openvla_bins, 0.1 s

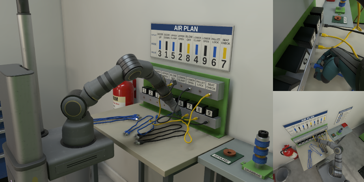R 220 116 1421, 29 50 82, 42 70 -58, 2, tips 9 28 92, 15 47 93, 5 37 52. Base. Camera 1426, 0 -96 -28

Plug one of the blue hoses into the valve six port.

128 127 128 128 128 128 0 128 128 128 128 128 128 128 128 128 128 128 128
